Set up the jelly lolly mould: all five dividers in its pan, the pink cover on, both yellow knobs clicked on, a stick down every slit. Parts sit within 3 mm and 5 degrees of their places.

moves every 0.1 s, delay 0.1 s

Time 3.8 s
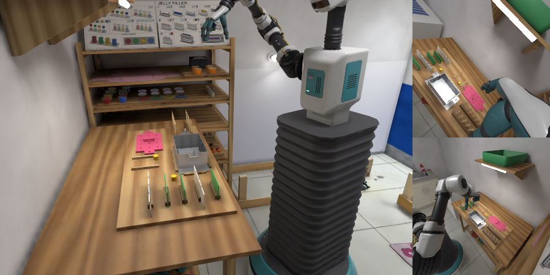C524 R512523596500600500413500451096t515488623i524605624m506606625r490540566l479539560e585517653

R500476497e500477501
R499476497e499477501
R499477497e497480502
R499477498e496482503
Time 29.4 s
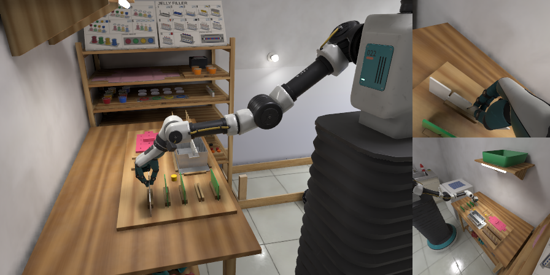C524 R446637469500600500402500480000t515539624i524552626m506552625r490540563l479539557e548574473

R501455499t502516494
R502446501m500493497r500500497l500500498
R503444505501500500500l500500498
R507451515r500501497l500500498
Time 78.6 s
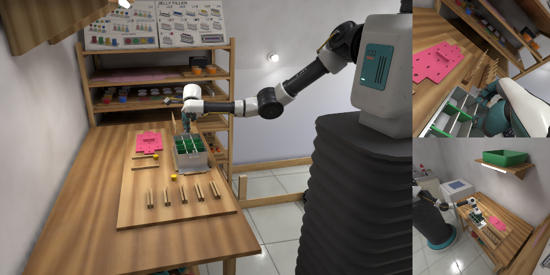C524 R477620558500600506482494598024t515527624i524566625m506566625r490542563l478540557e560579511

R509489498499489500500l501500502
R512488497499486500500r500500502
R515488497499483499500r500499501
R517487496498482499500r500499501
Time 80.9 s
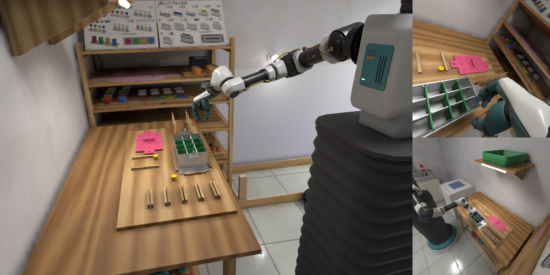C524 R493607554500600500423500563030t515522626i523574627m506560621r490540566l478539559e593549555

Rt500475496i494522496m501493466
Ri496511496m501499481
Rm500500492
Rm500500497
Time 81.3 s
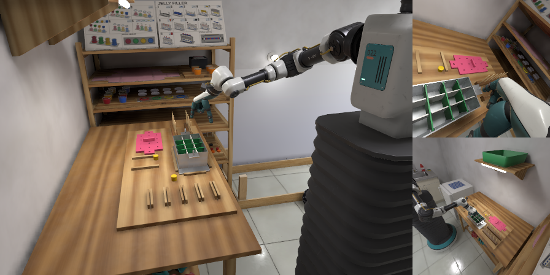C524 R493607554500600500423500563066t515492624i517604625m506543580r490540566l478539559e593549555

Ri499501500m500500498
hold
hold
B499498502
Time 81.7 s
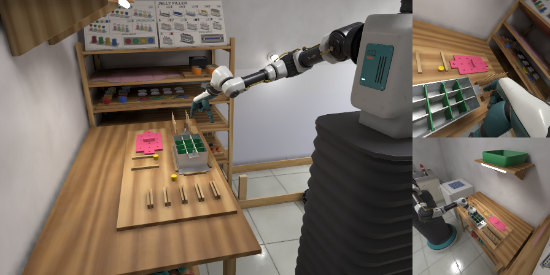C524 R493607554500600500423500563071t515488623i515606623m506543575r490540566l478539559e593549555

B498495504
B496491507
B494488509
B493484511
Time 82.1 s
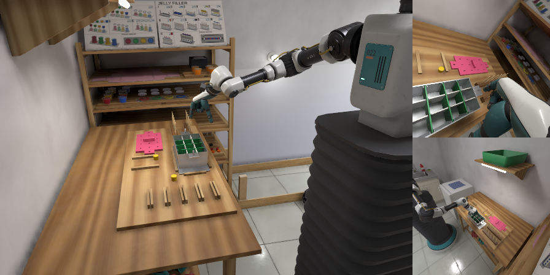C524 R492607554500600500422499562071t515488623i515606624m506543574r490540566l478539559e592549557

B492481513
B491479515
B489476518
B488473520
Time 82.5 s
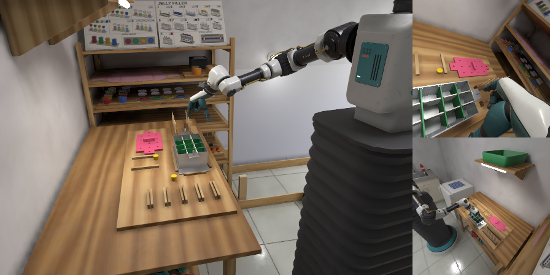C524 R489607558500600500419500559071t515488623i515606624m506543574r490540566l478539559e589549564

B487470522
B486468523
B485466525
B485464526
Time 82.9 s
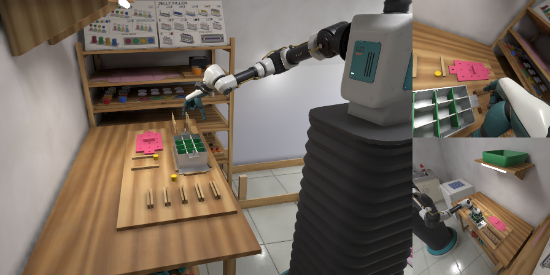C524 R484607563500600500416500554071t515488623i515606624m506543574r490540566l478539559e583549574

B485463527
B484461528
R500499499 B483461529
B482459530
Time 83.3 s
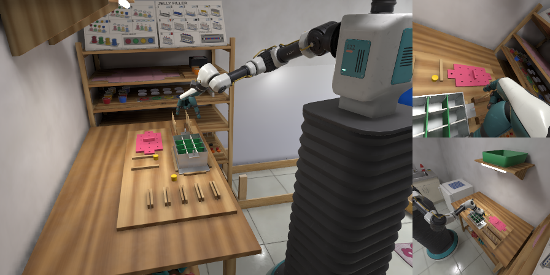C524 R476607568500600500412500547071t515488623i515606624m506543574r490540566l478539559e575549587

B482459530
B483459530
B483459530
B483458530
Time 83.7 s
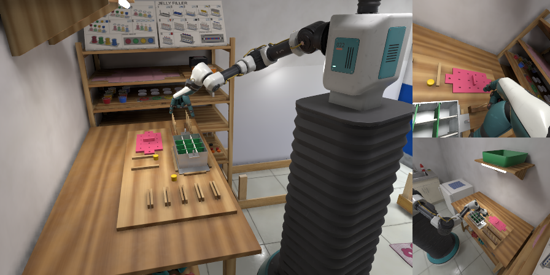C524 R470607572500600500408500540071t515488623i515606624m506543574r490540566l478539559e565550600

B483460529
B483461529
B484462528
B484463527
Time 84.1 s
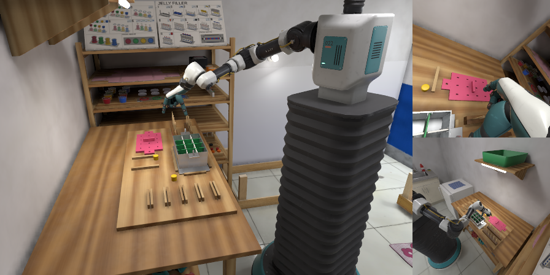C524 R461608577500600500405500532071t515488623i515606624m506543574r490540566l478539559e553550613

B485465525
B485467524
B486468523
B488472521
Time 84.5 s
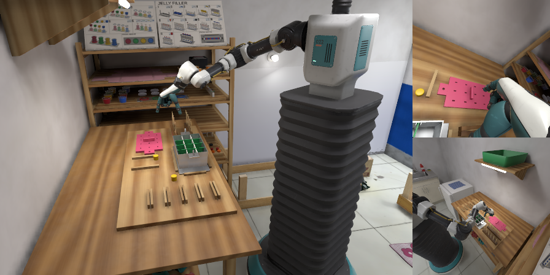C524 R452607580500600500403500524071t515488623i515606624m506543574r490540566l478539559e542550623

B489474519
B490477517
B491480515
B493483513
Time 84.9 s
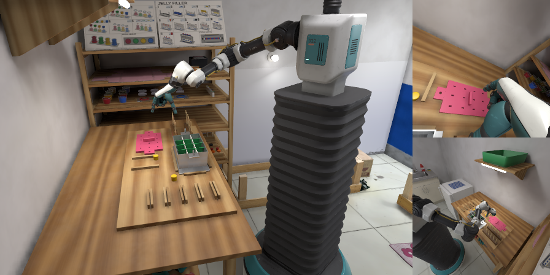C524 R447607582500600500402500519071t515488623i515606624m506543574r490540566l478539559e534550630

B494485510
B495489508
B496492506
hold
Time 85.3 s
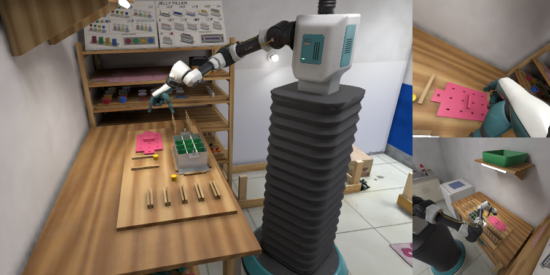C524 R443607583500600500401500516071t515488623i515606624m506543574r490540566l478539559e529550633

hold
hold
hold
hold
